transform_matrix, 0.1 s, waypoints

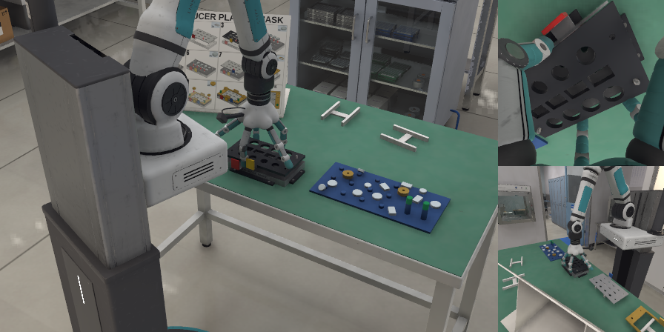R 402 90 40, -2 1 -100, 95 32 -2, 116, tips 0 -61 149, 117 -38 124, 38 58 147, -38 57 147, -117 -38 125. Base. Camera -474 -977 919, 52 65 -56, 78 -63 -1
matrix: -0.324 0.946 -0.023 0.402 0.946 0.324 0.013 0.090 0.020 -0.018 -1.000 0.040; gripper: 0.116; thumb: 0.000 -0.061 0.149; index: 0.117 -0.038 0.124; middle: 0.038 0.058 0.147; ring: -0.038 0.057 0.147; little: -0.117 -0.038 0.125
base: 0.000 0.000 0.000

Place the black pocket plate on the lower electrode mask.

matrix: -0.325 0.946 -0.011 0.402 0.946 0.325 0.019 0.090 0.021 -0.005 -1.000 0.028; gripper: 0.101; thumb: 0.000 -0.035 0.145; index: 0.118 -0.038 0.124; middle: 0.032 0.042 0.148; ring: -0.032 0.042 0.148; little: -0.118 -0.039 0.124
